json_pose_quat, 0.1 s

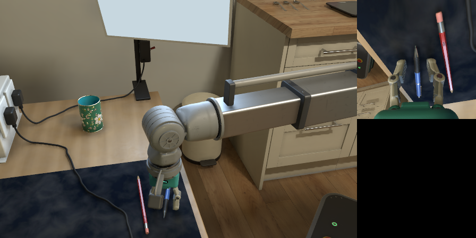R 533 616 782, 0 0 -100, 88 48 0, 33. Camera 226 1038 1329, 46 -71 -54, -84 -55 0
{"arm": {"position": [0.533, 0.616, 0.782], "rotation": [0.002, 0.512, 0.859, -0.002], "gripper": 0.033}}

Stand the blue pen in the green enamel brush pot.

{"arm": {"position": [0.533, 0.616, 0.775]}}
